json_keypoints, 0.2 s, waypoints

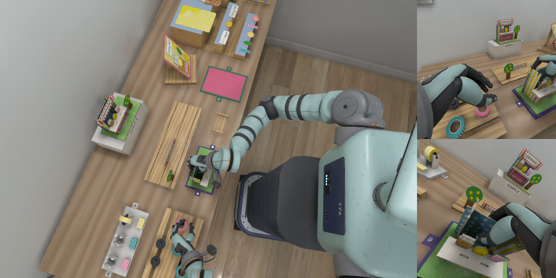R 485 -55 890, 10 22 -97, 95 -31 2, 15, tips 13 25 104, 17 53 106, 4 53 105. L 478 144 964, -10 -64 -76, -99 15 0, 15, tips 13 -26 105, 18 -53 106, 3 -53 106. Base. Camera 415 85 1809, 4 -28 -96, -99 -15 0
{"right": {"points": [473.4, -81.5, 1006.7, 468.5, -49.2, 889.9, 501.8, -60.1, 890.8], "thumb": [12.8, 25.3, 104.4], "index": [17.2, 53.1, 105.8], "middle": [3.5, 53.0, 105.3]}, "left": {"points": [490.0, 220.2, 1055.4, 460.6, 146.5, 963.7, 494.9, 141.2, 963.5], "thumb": [12.7, -25.8, 104.6], "index": [18.0, -53.2, 105.7], "middle": [3.1, -53.2, 105.5]}, "base": [0.0, 0.0, 0.000]}

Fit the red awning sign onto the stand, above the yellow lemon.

{"right": {"points": [472.7, -82.6, 1015.7, 467.7, -50.3, 898.9, 501.2, -61.1, 899.7], "thumb": [12.9, 25.2, 104.5], "middle": [3.6, 52.7, 105.3]}, "left": {"points": [490.0, 220.2, 1055.4, 460.8, 146.5, 963.6, 494.8, 141.2, 963.5], "thumb": [12.7, -25.6, 104.7], "index": [18.0, -52.9, 105.7], "middle": [3.2, -53.6, 105.1]}, "base": [-0.1, -0.1, 0.000]}
